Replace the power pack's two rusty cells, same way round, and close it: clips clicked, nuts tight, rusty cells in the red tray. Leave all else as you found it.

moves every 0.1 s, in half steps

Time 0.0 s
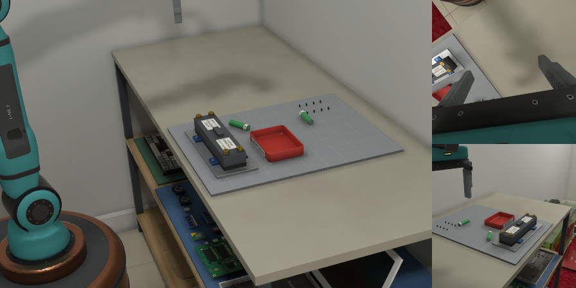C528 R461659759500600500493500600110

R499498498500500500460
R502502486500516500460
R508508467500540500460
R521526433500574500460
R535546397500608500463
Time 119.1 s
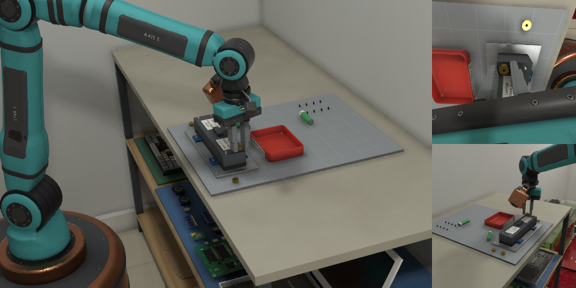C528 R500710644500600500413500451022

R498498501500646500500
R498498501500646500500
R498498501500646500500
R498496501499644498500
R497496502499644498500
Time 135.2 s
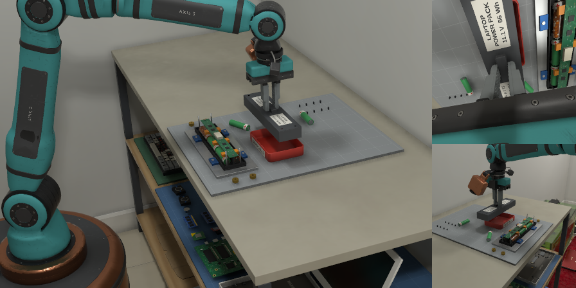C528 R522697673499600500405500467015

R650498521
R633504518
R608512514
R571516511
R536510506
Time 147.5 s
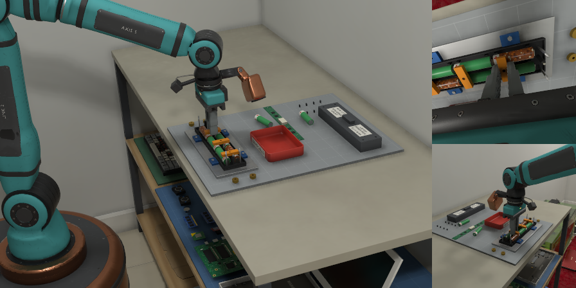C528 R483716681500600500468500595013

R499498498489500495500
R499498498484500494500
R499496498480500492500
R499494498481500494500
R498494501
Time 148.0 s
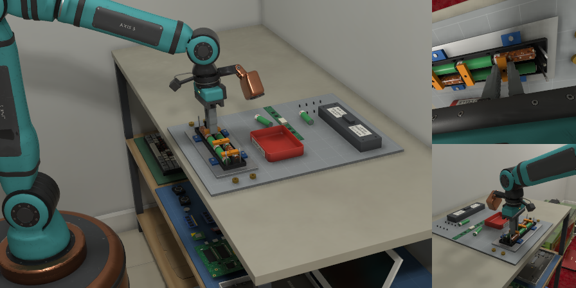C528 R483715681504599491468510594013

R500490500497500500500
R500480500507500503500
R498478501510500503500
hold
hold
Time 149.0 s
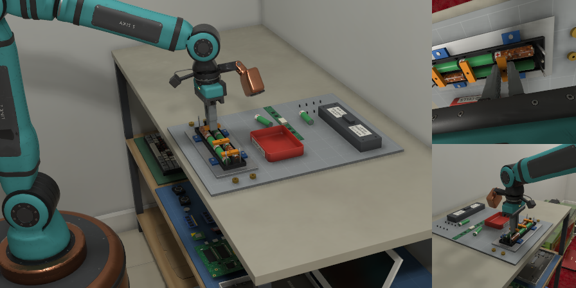C528 R483713681502600494468507594013

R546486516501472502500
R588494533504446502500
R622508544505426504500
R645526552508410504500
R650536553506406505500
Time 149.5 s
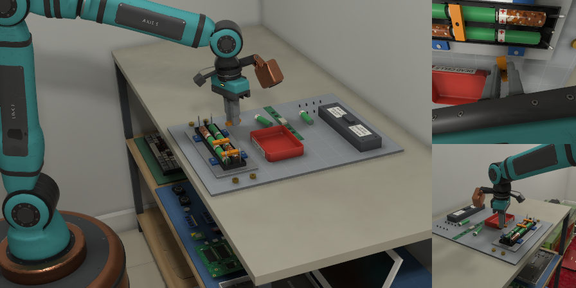C528 R497712685502600496441505581013

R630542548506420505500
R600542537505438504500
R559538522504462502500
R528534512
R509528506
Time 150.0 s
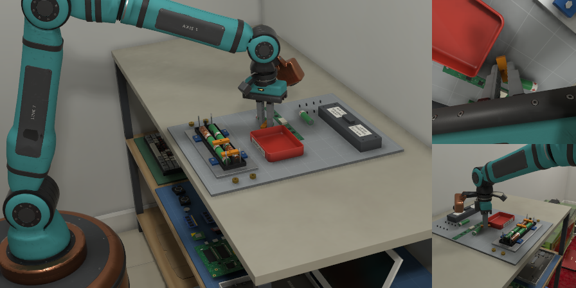C528 R519719693500600501410500544013

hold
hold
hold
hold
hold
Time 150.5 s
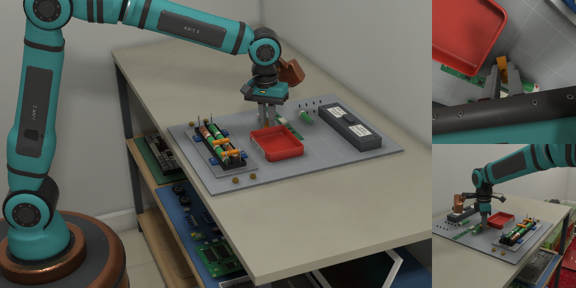C528 R520721693501600502410500544013

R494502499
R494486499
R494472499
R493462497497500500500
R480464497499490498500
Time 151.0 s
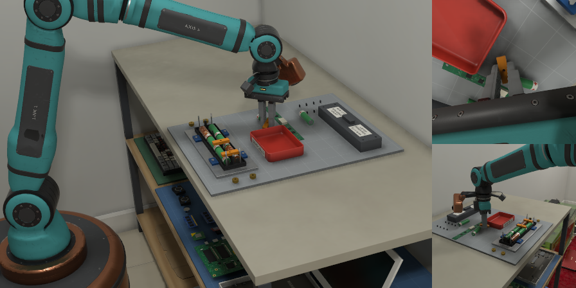C528 R520718693500600500410500544013

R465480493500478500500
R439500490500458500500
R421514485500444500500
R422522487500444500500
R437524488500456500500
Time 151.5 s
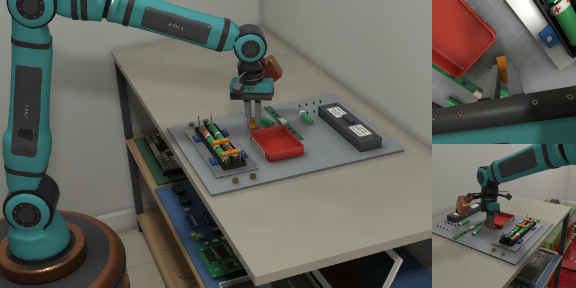C528 R509718691501600500402501518013

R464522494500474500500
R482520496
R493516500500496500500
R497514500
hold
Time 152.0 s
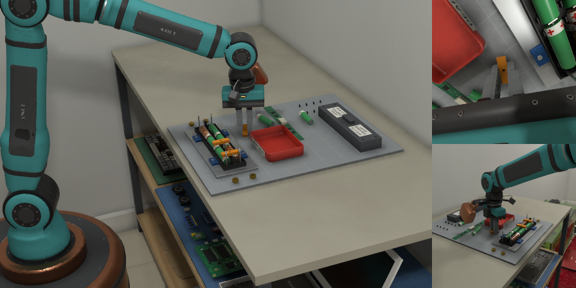C528 R505722691500600500400500506013

R497504500
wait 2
R497502500500500500510
R497500500
R497488500
R497468500
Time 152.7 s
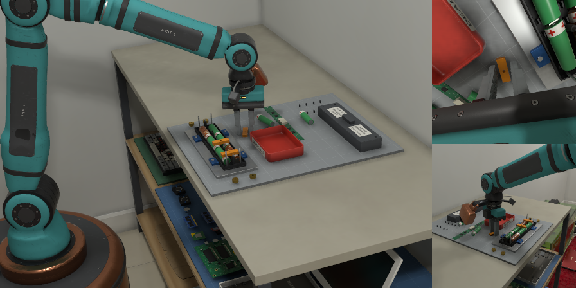C528 R505723691500600500400500506023

R488444496502496499500
R470430492500490497497
R440436484501476492500
R409452476502464489500
R385474469502454486500
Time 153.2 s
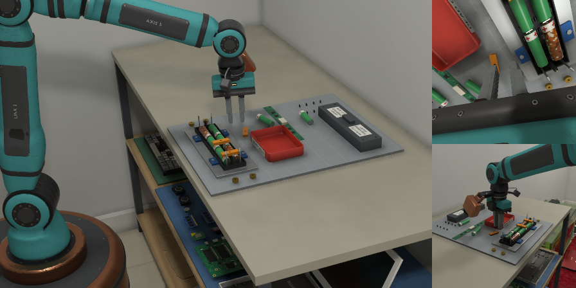C528 R499713689503600500400503499020

R379490468502452486500
R397502473502458489500
R422510480501468492500
R455510488
hold
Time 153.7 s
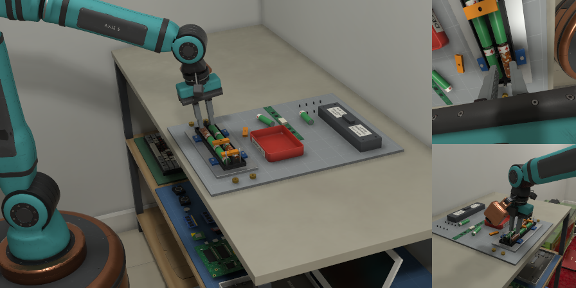C528 R479712684511599504405511470020

hold
hold
hold
R498502501500498500500
R498508501
R500520500
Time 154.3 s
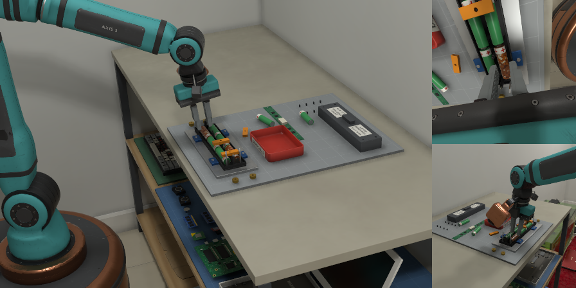C528 R477713684511599504406511468020

R501528502
R501528502
R501522502
hold
hold
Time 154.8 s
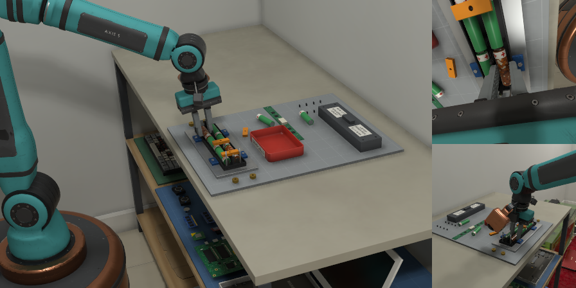C528 R478718684511599504406511468019

R500502500
hold
hold
R500502500500500500495
hold
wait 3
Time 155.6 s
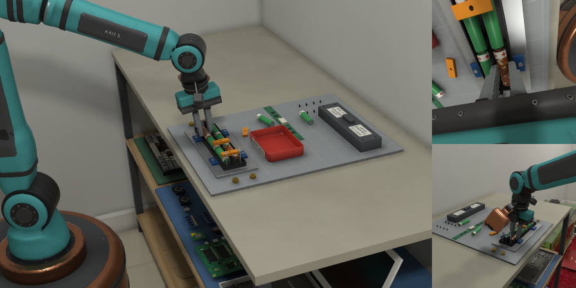C528 R478718684511599504406512468017

R497502500500500500495
hold
hold
R497498500
R497488500
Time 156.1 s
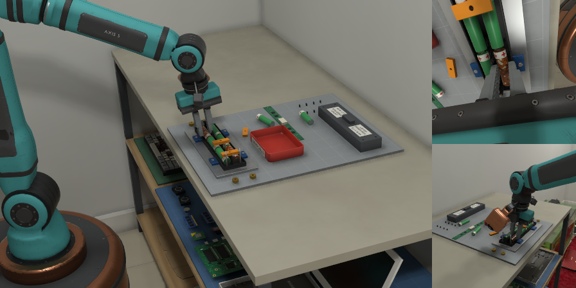C528 R478718684511599504406512468017

R494472499
R493450497
R498442494500508500500
R514448488498520501500
R541464478500544503500
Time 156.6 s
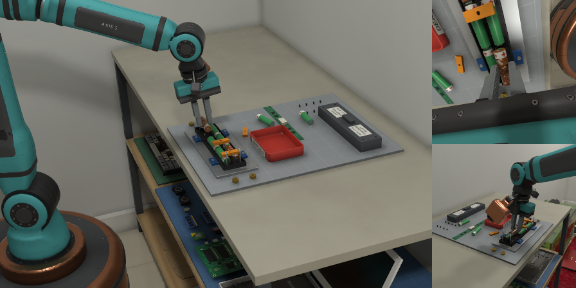C528 R479709683511599503404511473017

R575478464499572506500
R607490451500598507500
R628496441500614507500
R639498436500620507500
R640498435502622506500
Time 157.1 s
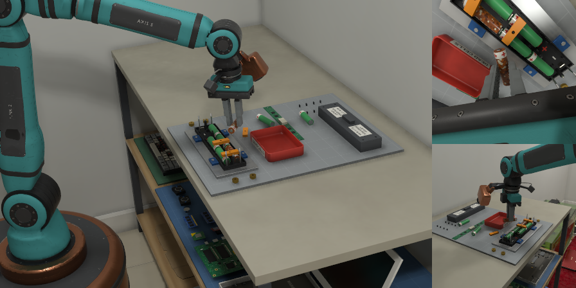C528 R498708673506600499406506534017

R639498436503622508500
R632498438505620507500
R615504445505606504500
R586514459504582502500
R553530475502554499500
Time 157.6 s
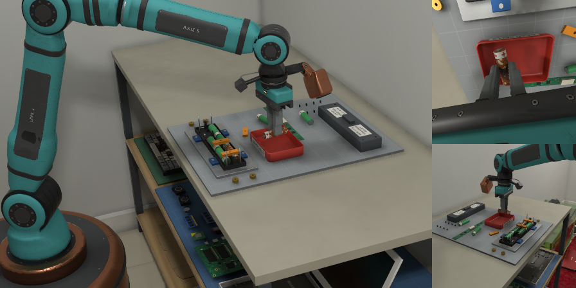C528 R525709660500600500461500592017

R526552489500528500500
R508560497
R500554500
R498534501
R498518501
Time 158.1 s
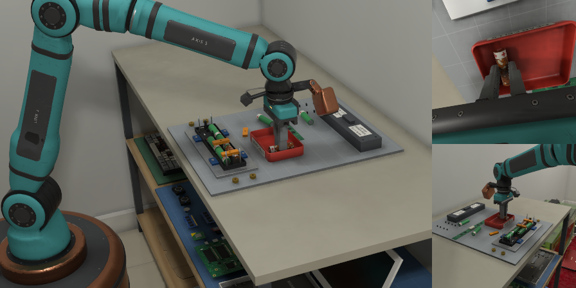C528 R527719659500600500468500595017

hold
hold
hold
R498498501500500500510
R498498501500500500509
R498496501
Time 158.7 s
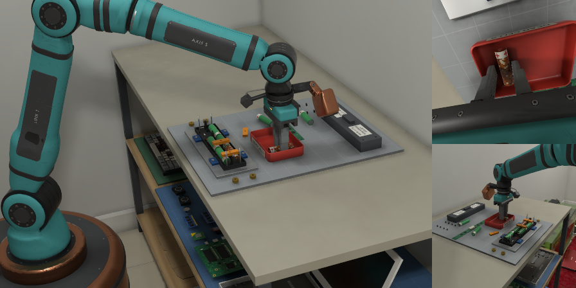C528 R527720659500600500468500595026

hold
R498488501
R498476501
R498464501
R497458502500502500500
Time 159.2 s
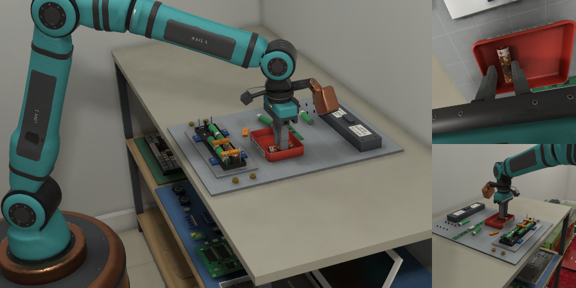C528 R527717659500600500468500595026

R496464512500512500511
R493476532500528500500
R488488563500554500500
R482494599499584498500
R478496624499606498500
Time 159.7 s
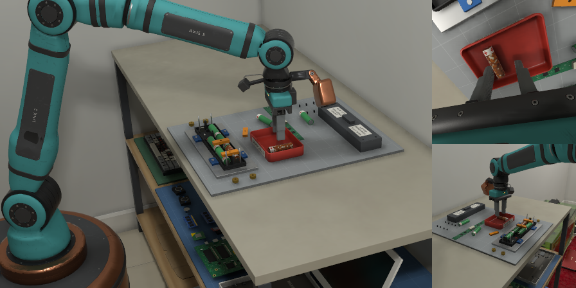C528 R526713667500600500493500600037

R475496641500616500500
R473498645500620500500
R473498645500622500500
R475502633500614500500
R478510611500594500500
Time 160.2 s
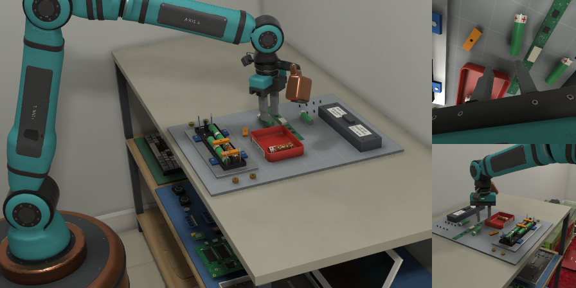C528 R522713693500600500562500579037

R484522578503568500500
R491530543503540500500
R496534518
R496532505500506500500
R498526501
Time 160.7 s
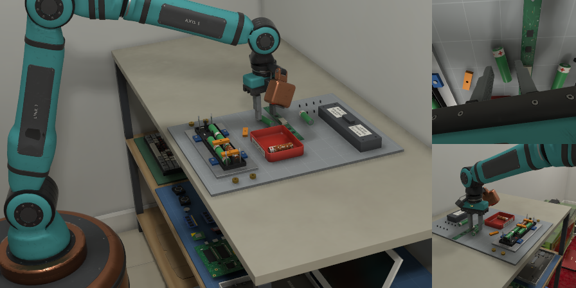C528 R520719705500600500587500549037

hold
hold
hold
R497498500
hold
R497498500500500500495
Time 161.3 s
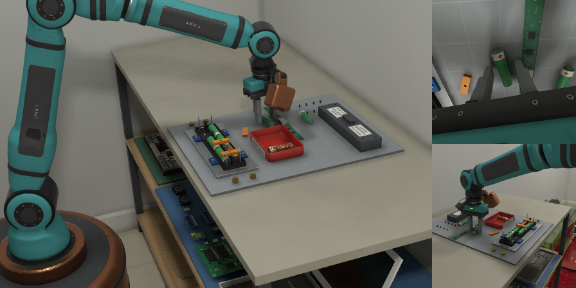C528 R520721706500600500587500549037

R498498497500496500500
R497498495500490500500
R497498495
R496498498500494500495
hold
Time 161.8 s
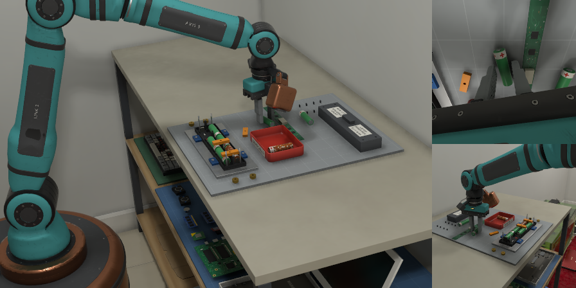C528 R519721705500600500585500553027

R497498500500498500495
hold
R499498498500500500495
hold
R499498498500500500495
hold
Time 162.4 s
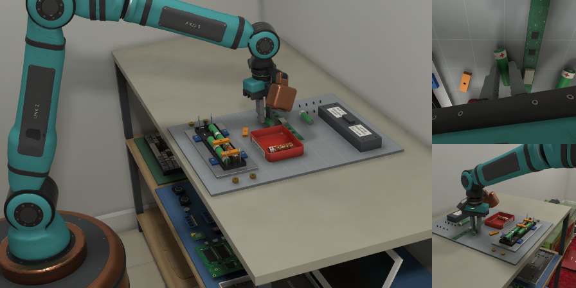C528 R519721705500600500584500554017

R498496501
R498482501
R498464501
R497440500500498500500
R495424496500492500500
R480434489500468500500
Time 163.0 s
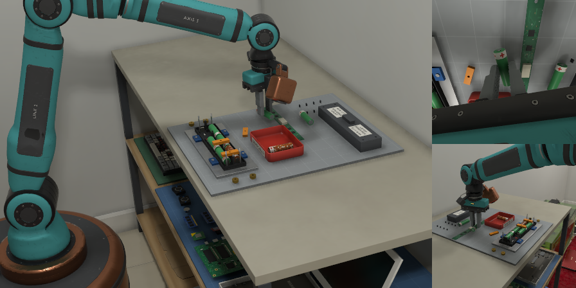C528 R519714705500600500584500555017

R461456479498438501500
R433478464497406502500
R408490453497382502500
R391496443497368502500
R382498437496362501500
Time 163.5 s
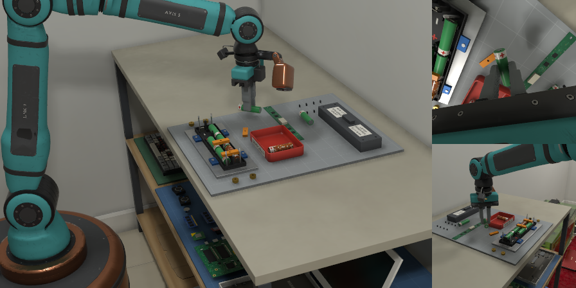C528 R506709698499600498536502593017

R380498435494362499500
R380498438494364499500
R389498444494366499500
R406498451494366499500
R426498462495366496500
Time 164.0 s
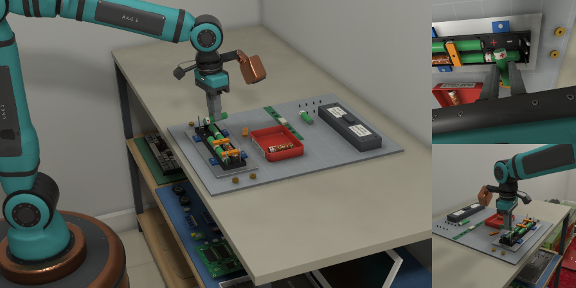C528 R483709687504600495445506584017

R451498473495366496500
R471498486497366495500
R487502495498364497500
R496506498499368496500
R500516500500390497500
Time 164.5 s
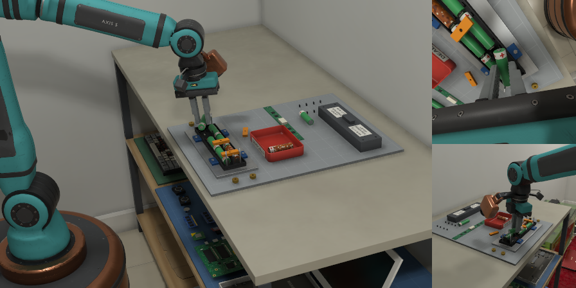C528 R477709683510600499402510514017

R501522502500418497500
R500518500500450497500
R500510500
hold
R498498501500498500500
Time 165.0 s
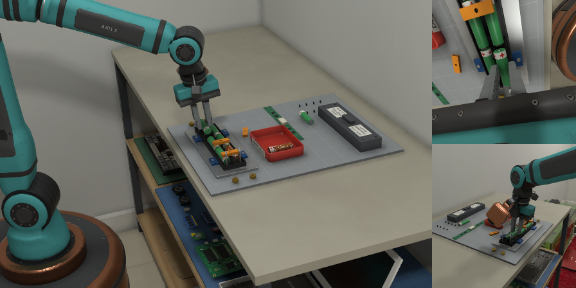C528 R477712683511599504406512468017

R498498501
hold
hold
R498506501510500503500
R501512502517500507500
R502516499517500507500
